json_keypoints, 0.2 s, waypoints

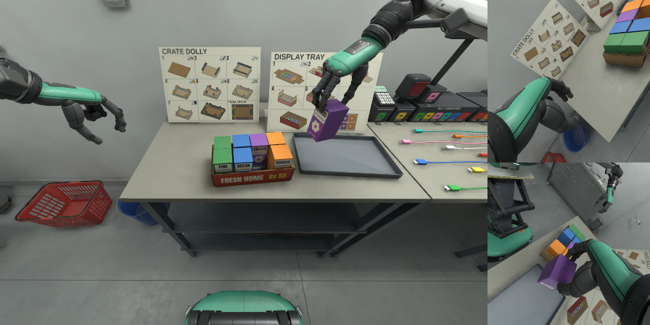R 558 -231 229, 0 0 -100, -29 96 0, 55, tips 15 11 124, 24 80 126, 6 81 125, -10 42 56, -22 42 51. L 488 341 187, 0 0 -100, -90 44 0, 42, tips 15 -19 124, 24 -75 125, 7 -75 125, -10 -40 66, -21 -39 59. Base. Head 0 38. Camera 158 0 438, 67 0 -74, 0 -100 0
{"right": {"points": [557.6, -231.0, 348.9, 568.6, -266.8, 229.0, 547.0, -195.2, 228.9], "thumb": [15.1, 10.6, 124.3], "index": [24.0, 80.3, 125.6], "middle": [6.1, 80.6, 125.3], "ring": [-9.8, 42.5, 55.8], "little": [-22.1, 42.2, 50.6]}, "left": {"points": [488.3, 341.2, 307.0, 460.4, 354.5, 187.0, 515.9, 327.5, 187.0], "thumb": [14.9, -18.5, 124.2], "index": [23.9, -75.2, 125.2], "middle": [6.5, -75.3, 125.2], "ring": [-10.0, -40.0, 66.3], "little": [-21.4, -39.3, 59.4]}, "base": [0.0, 0.0, 0.000], "head": [0.001, 0.664]}

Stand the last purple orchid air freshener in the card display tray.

{"right": {"points": [545.7, -190.8, 347.2, 561.6, -215.8, 227.2, 527.9, -166.4, 227.3], "thumb": [16.1, 22.7, 123.3], "index": [23.5, 73.2, 125.1], "middle": [6.6, 74.3, 124.3], "ring": [-9.9, 42.6, 55.7], "little": [-21.8, 42.2, 50.5]}, "left": {"points": [487.8, 341.4, 306.9, 459.9, 354.7, 186.9, 515.4, 327.6, 186.9], "thumb": [15.0, -18.4, 124.2], "index": [23.8, -75.4, 125.2], "middle": [6.5, -75.4, 125.2], "ring": [-10.1, -39.8, 65.7], "little": [-20.8, -38.9, 59.0]}}
